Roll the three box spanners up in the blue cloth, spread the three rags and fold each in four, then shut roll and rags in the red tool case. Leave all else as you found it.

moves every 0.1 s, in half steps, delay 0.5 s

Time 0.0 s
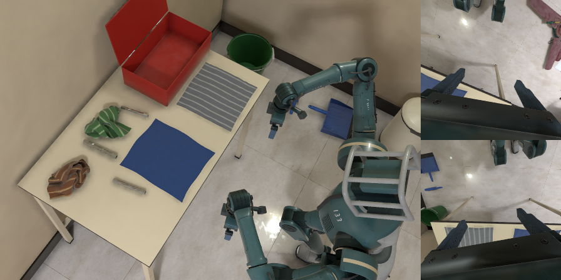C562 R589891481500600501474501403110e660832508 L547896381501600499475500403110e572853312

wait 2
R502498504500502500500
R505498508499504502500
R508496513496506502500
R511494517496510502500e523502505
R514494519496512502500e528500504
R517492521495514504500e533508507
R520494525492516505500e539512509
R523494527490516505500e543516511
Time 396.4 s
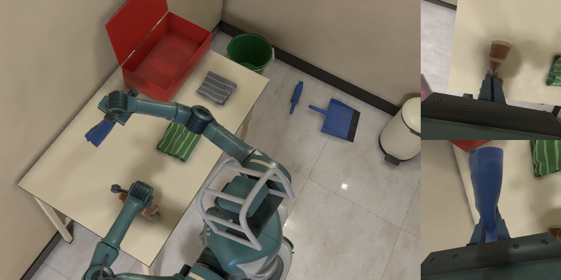C562 R437880476480594527583531453020e515860464 L463905396489598514549493587003e446845319

hold
hold
hold
hold
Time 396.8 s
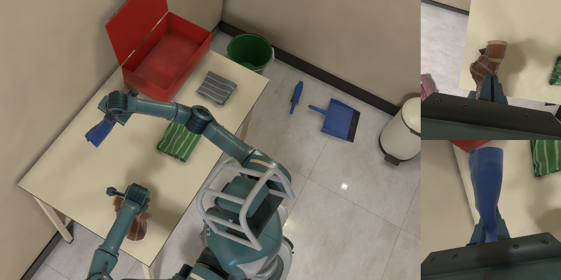C562 R437880476480594527583531453020e515860464 L460899391487598512549496587003e447842313

hold
hold
hold
hold
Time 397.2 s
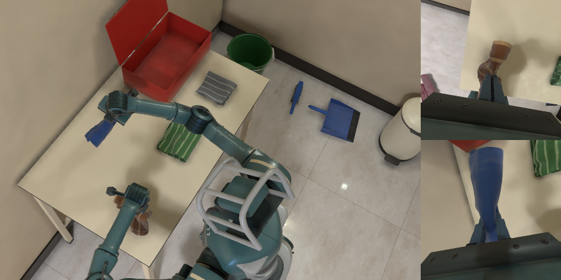C562 R437880476480594527583531453020e515860464 L460900391487599511550497587003e447842313

hold
hold
hold
hold
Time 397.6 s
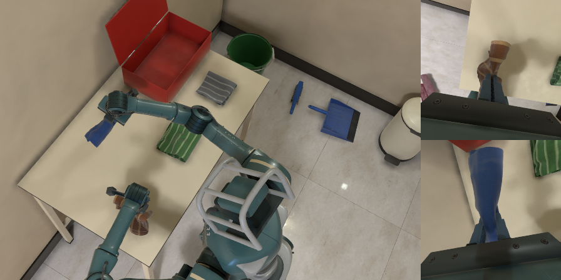C562 R437880476480594527583531453020e515860464 L460900391487599511550497587003e447842313

hold
hold
hold
hold
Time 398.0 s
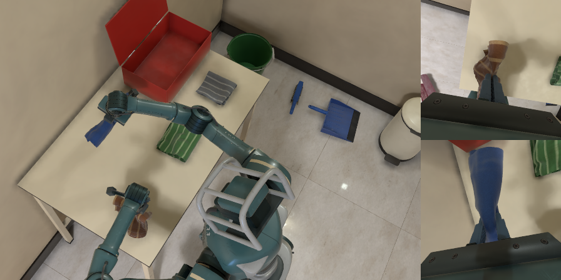C562 R437880476480594527583531453020e515860464 L460900391487599511550497587003e447842313

hold
L513502520499498502500
L525506542
L528508549499500502500
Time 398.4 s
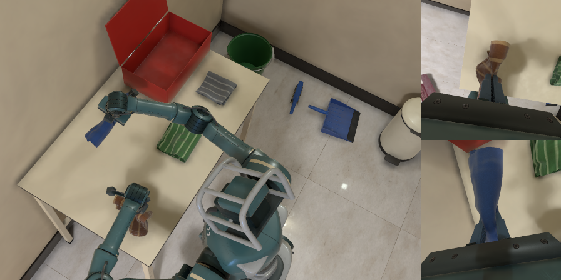C562 R437880476480594527583531453020e515860464 L460900391487599511550497587003e447842313

L527508546499500502500
L528506545499500502500
L526508544499500502500e513490556
L520512535499500502500
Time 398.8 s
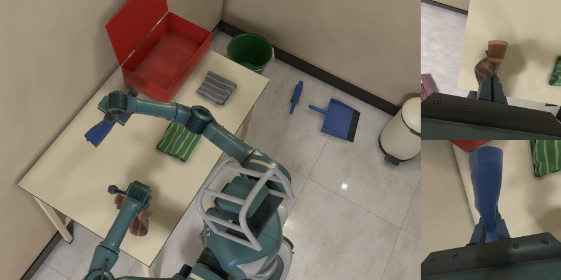C562 R437879476480594527583531454020e515860464 L462900394486598511549498587003e447842316

L514516523
L505522510500500500500
L498526499
L494526491
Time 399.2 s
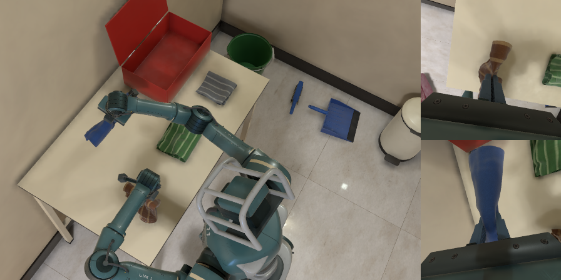C562 R437880476480594527583531453020e515860464 L468902405485598509549499587003e448841329

L493522486
L492516483
L490514482
L488512478
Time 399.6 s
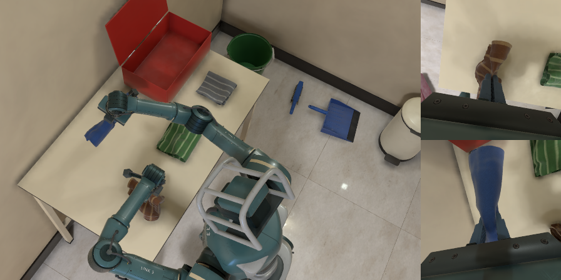C562 R437880476480594527583531453020e515860464 L470906409485598509549500587003e449841336

L488510478
L488506478
L488504478
L486502477
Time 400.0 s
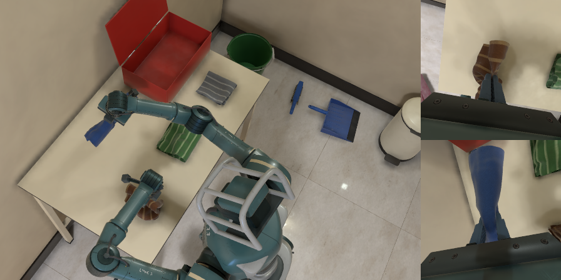C562 R437880476480594527583531453020e515860464 L469910406485598509549500587003e448843334

L486502477
L486502477
L488500478
L493500486
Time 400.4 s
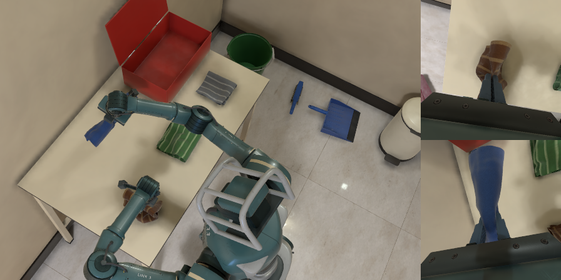C562 R437880476480594527583531453020e515860464 L466912401485598509549500587003e446845329

hold
hold
hold
hold
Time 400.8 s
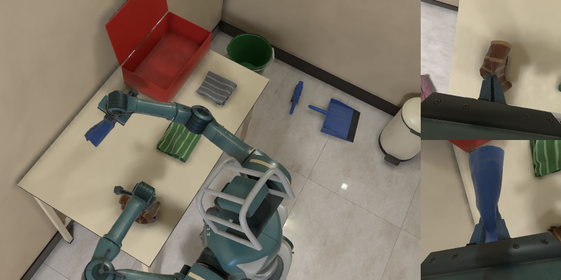C562 R437880476480594527583531453020e515860464 L463913396485598509549500587003e445846323

hold
hold
hold
hold
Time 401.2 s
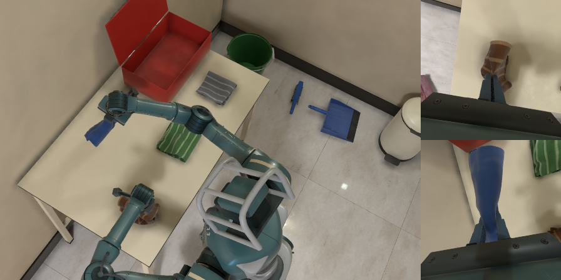C562 R437880476480594527583531453020e515860464 L462913395485598509549500587003e445846321

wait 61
L502506504
L503514507
L505516508
L506516506498500499500
L503516502497500501500
L498516499
L497516493499500502500
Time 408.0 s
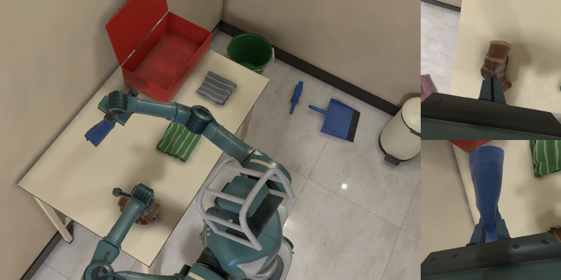C562 R437880476480594527583531453020e515860464 L463914395485598509549500587003e445846321

L495516490496500502500
L493516488
L493516488496500502500
L494518487
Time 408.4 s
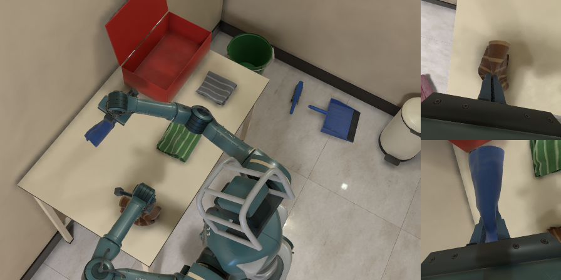C562 R437880476480594527583531453020e515860464 L463917396485599508549501587003e445848324

L493518488496500502500
L493518488496500502500
L495516490495500504500e501498503
L495516490495500504500e501498506
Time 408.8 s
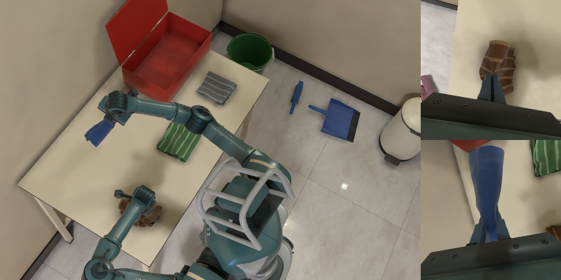C562 R437880476480594527583531453020e515860464 L462921395484598506549503587003e445849324

L495516492496500502500e499502504
L497510493497500501500
L499504497
hold
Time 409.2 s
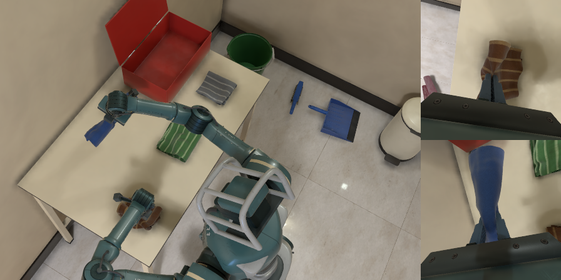C562 R437880476480594527583531453020e515860464 L461925392482598504549506587003e444851323

hold
hold
hold
hold
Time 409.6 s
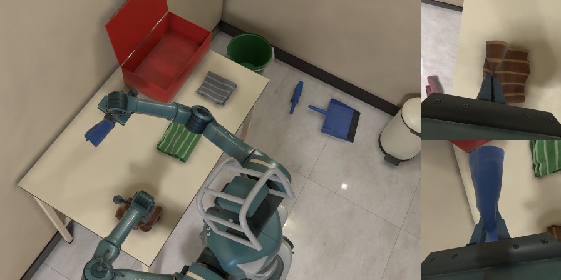C562 R437879476480594527583531454020e515860464 L460928390481598501549509587003e444851324

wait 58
L498506496503500499500
L496512495504500498510
L498512496504498498505
L498508496504498498510
L498504496504500498500
L498502496504500498520
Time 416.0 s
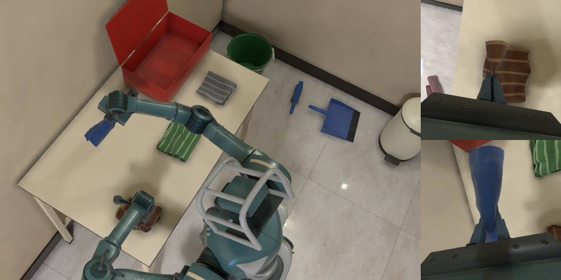C562 R437880476480594527583531453020e515860464 L460928390481598501549509587003e444851324

L497498493507500497500
L495496490510500495510
L492496487512500493500
L492498487510500495506
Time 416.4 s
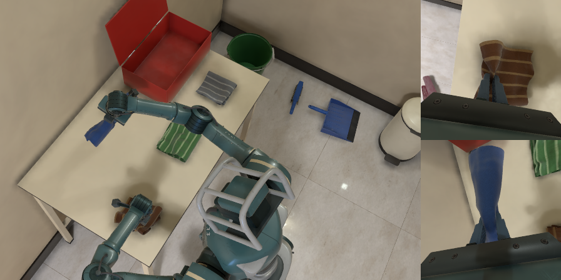C562 R437880476480594527583531453020e515860464 L459931389483598504548505587013e444853321

L493498486510500495500
L493498486510500495500
L495498490
hold
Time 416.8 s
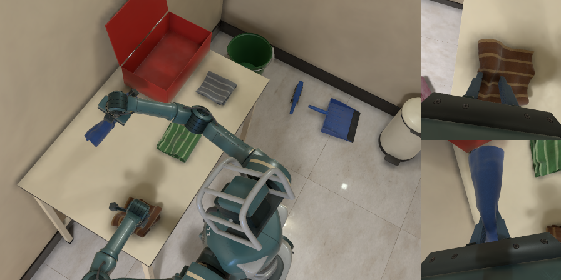C562 R437880476480594527583531453020e515860464 L458930387486598510548498587036e443854315

hold
hold
hold
hold
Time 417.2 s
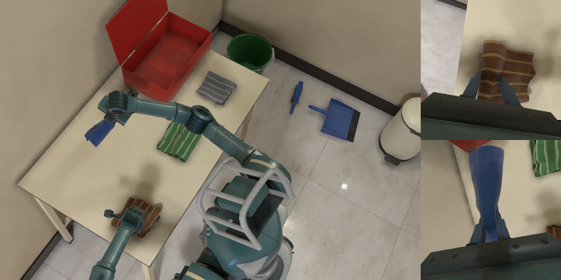C562 R437880476480594527583531453020e515860464 L457930384489598517548490587042e444856306

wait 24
L495506492497502501505
L491512485493502503508
L491514485493500503500
L493514488494500501500
L495516492
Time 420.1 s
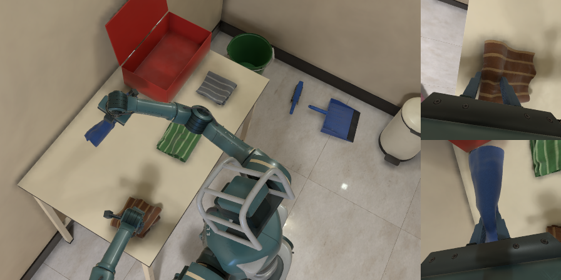C562 R437880476480594527583531453020e515860464 L457930384489598517548490587042e444856305

L499518497
L500518500
L500516500
L500516500
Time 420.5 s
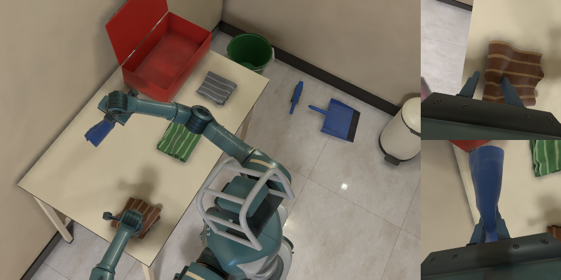C562 R437880476480594527583531453020e515860464 L455932382488598514549494587050e444857305

L500516500
L500510500
hold
hold
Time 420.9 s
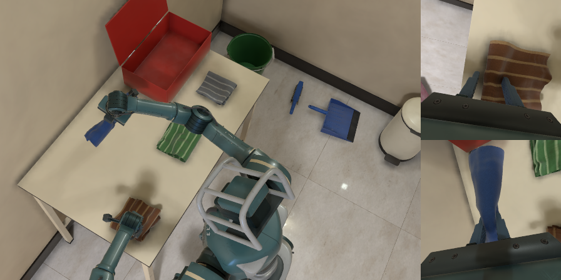C562 R437880476480594527583531453020e515860464 L455936381488599513549495587050e444859305

hold
hold
hold
hold
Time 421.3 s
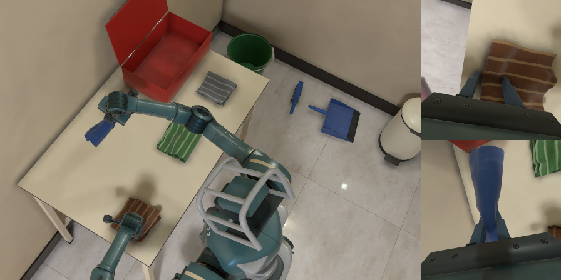C562 R437880476480594527583531453020e515860464 L455939381488598513549495587050e443860305

L500502500
L500504500501500503500
L500506500
L501508498
L500508500
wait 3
L500508500500500500493
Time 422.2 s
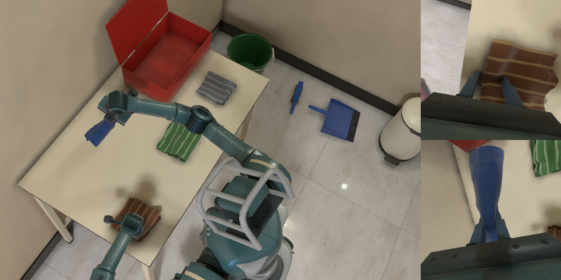C562 R437880476480594527583531453020e515860464 L455940381487598513549495587050e443861306

L502506504
L504506505500500500492
L504506505
L502506504500500500493
L504506505501500498500
L502506504501500498494
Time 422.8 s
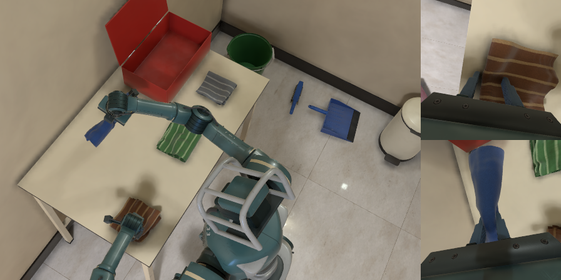C562 R437879476480594527583531454020e515860464 L455940381487598514549495587044e443861306

L502506504
L504506505501500498493
L504506505
L504506505501500498493
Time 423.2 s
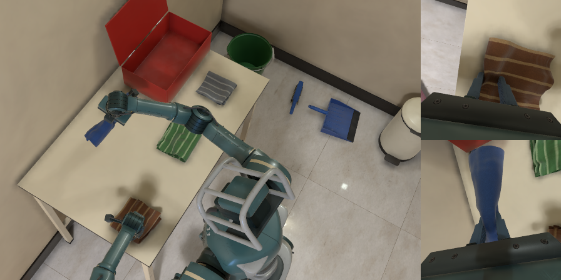C562 R437880476480594527583531453020e515860464 L456939383487598515550494587030e443861307

L506506506502500497500
L506506506504500498494
L504506505504500498494
L503508502502500497500
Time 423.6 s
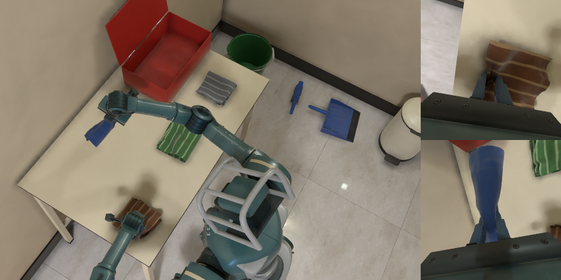C562 R437879476480594527583531453020e515860464 L456939384488598516550492586019e443861307

L502508501502500497500
L502506501504500498500
hold
hold
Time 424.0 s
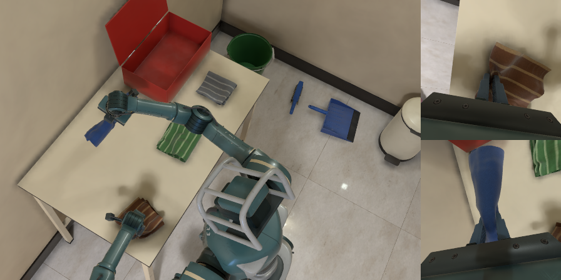C562 R437879476480594527583531453020e515860464 L457939385489598518549489586006e443862307

hold
hold
hold
hold
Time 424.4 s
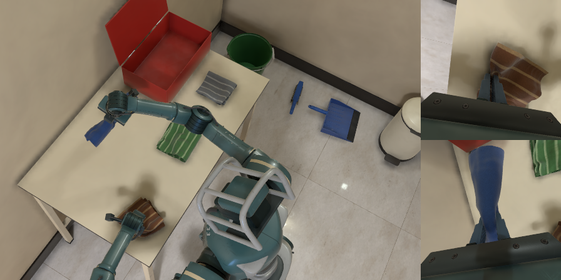C562 R437879476480594527583531454020e515860464 L457939386491597521549486586006e443863306

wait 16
L503492499
L504484501498500499500
L506478502
L505472503
L507468504498498499495
L508464505
L510462507500500500500
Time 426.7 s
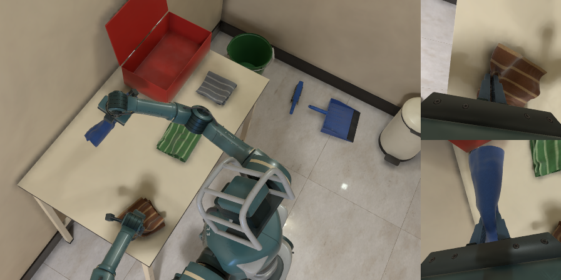C562 R437880476480594527583531453020e515860464 L458938386491597521549486586005e443862306

L510460507
L508458505
L507456504
L505456503e506470499
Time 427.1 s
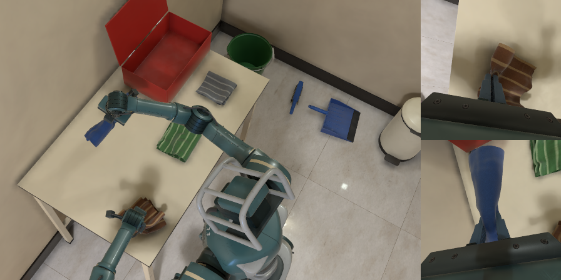C562 R437879476480594527583531453020e515860464 L459932387492598520548487586003e443860306

L503456499
L499456497
L494456494
L489458491
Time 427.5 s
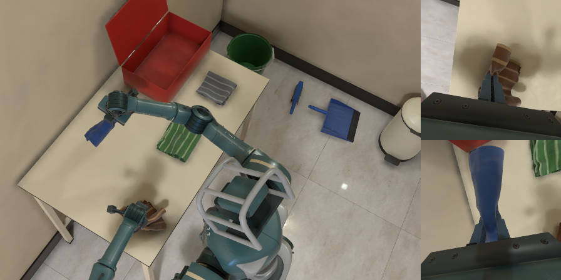C562 R437880476480594527583531453020e515860464 L461923388492598520549487586003e444855307

L485460486
L482464481
L477466477
L474468478
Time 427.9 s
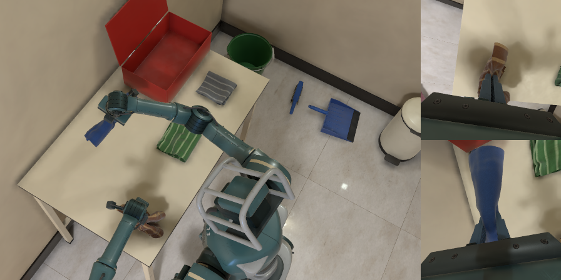C562 R437880476480594527583531453020e515860464 L461913388492598520549487586003e445850306

L477472477
L487482487
hold
hold
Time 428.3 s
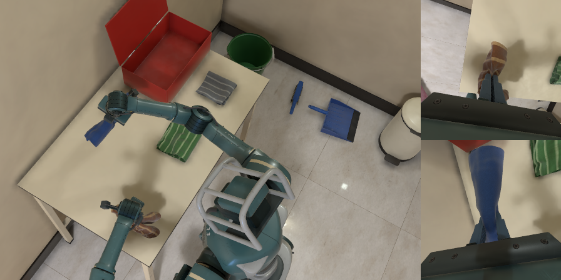C562 R437880476480594527583531453020e515860464 L457904384492598520549487586003e447847301

L500500500
hold
hold
hold
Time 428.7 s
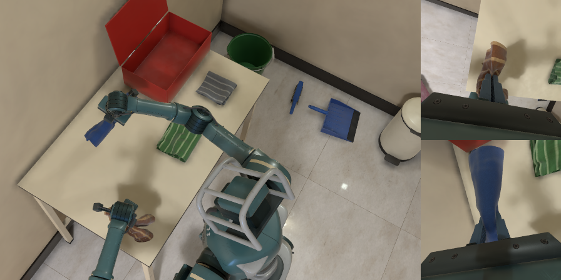C562 R437879476480594527583531453020e515860464 L453899381492598520549487586003e448847296

hold
hold
hold
hold
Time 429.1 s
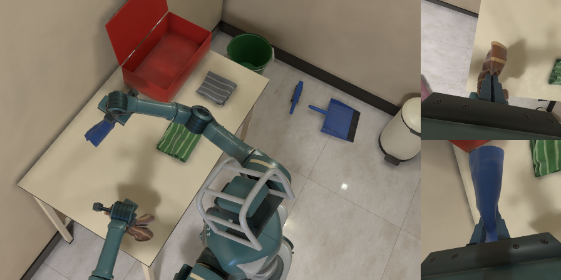C562 R437880476480594527583531453020e515860464 L453899381492598520549487586003e448847296

hold
hold
hold
hold
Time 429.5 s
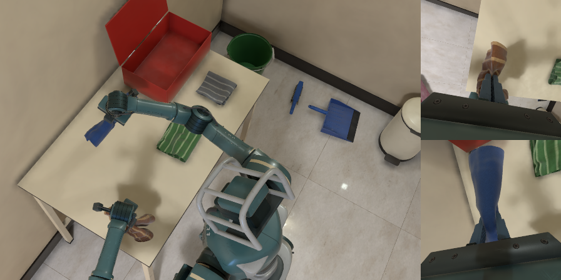C562 R437880476480594527583531453020e515860464 L453899381492598520549487586003e448847296

hold
hold
L492484502508500498500
L483468503516500494500
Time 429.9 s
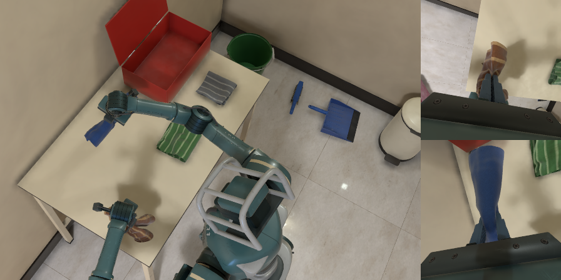C562 R437880476480594527583531453020e515860464 L453899381492598520549487586003e448847296

L482464502517500492500
L482464505519500493500
L482464505518500495500
L483466503516500494500
